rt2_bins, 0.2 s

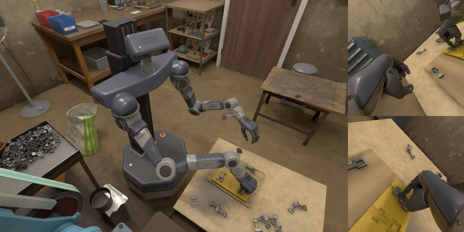R 660 -5 486, 0 -1 -100, 98 18 0, 2, tips 19 33 125, 16 56 126, 7 45 63, -10 43 56, -22 40 53. L 570 237 582, 41 -12 -91, -87 26 -42, 27, tips 15 -26 124, 23 -68 125, 6 -68 125, -10 -40 66, -22 -39 60. Base. Camera 659 -587 1424, -46 58 -67, 80 61 -2

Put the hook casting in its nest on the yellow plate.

0 128 128 128 128 128 128 238 128 126 128 128 130 128 128 128 128 128 128 128 128 128 128 128 128 128 128 128 128 183 128 128 128 128 128 128 128 128 128 128 128 128 128 128 128 128 128 128
